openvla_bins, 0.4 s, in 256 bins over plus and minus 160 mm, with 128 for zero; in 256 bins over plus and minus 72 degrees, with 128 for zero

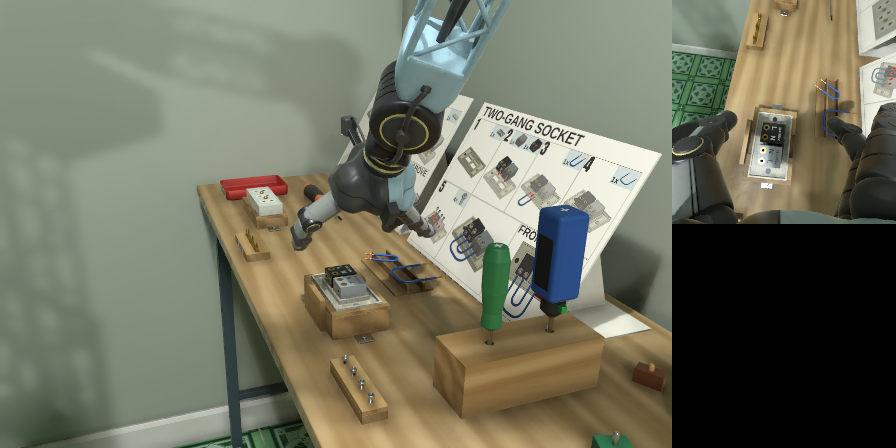R 19 9 930, -23 51 83, 92 -17 36, 122, tips 0 -76 176, 30 121 161, 0 70 178, -30 121 160. Camera 459, 0 -94 -35

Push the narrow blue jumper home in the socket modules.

137 126 142 122 115 118 159 128 135 128 128 128 128 128 117 128 128 128 128
